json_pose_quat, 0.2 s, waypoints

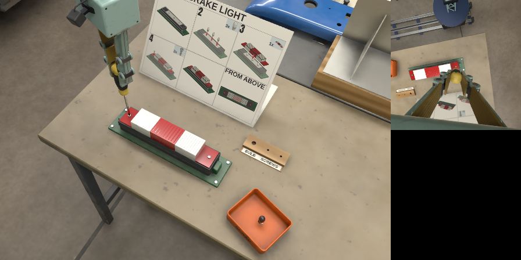R 722 -63 236, -2 -1 -100, 32 95 -1, 31. Camera 286 -509 890, 49 26 -83, 51 -86 3
{"arm": {"position": [0.722, -0.063, 0.236], "rotation": [0.008, -0.165, -0.986, 0.006], "gripper": 0.031}}

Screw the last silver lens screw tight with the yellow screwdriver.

{"arm": {"position": [0.723, -0.064, 0.235], "rotation": [0.008, -0.237, -0.971, 0.005], "gripper": 0.023}}
